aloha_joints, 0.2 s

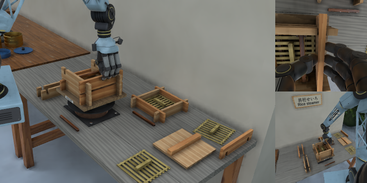R joints 10 23 31 122 -28 42 116, 576 121 235, 3 -11 -99, 25 -96 11, 9, tips 0 -18 176, 30 14 178, 0 14 178, -30 15 178. Torso joints 473. Base. Camera 79 -1117 847, 42 78 -46, 89 -44 6
[0.175, 0.397, 0.544, 2.129, -0.482, 0.732, 2.023, 0.06, 0.000, -0.018, 0.176, 0.030, 0.014, 0.178, 0.000, 0.014, 0.178, -0.030, 0.015, 0.178, 0.473, 0.000, 0.000, 0.000]

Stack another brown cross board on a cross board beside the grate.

[0.166, 0.408, 0.535, 2.135, -0.494, 0.717, 2.035, 0.00, 0.000, -0.003, 0.170, 0.030, 0.007, 0.175, 0.000, 0.007, 0.175, -0.030, 0.009, 0.176, 0.473, 0.000, 0.000, 0.000]
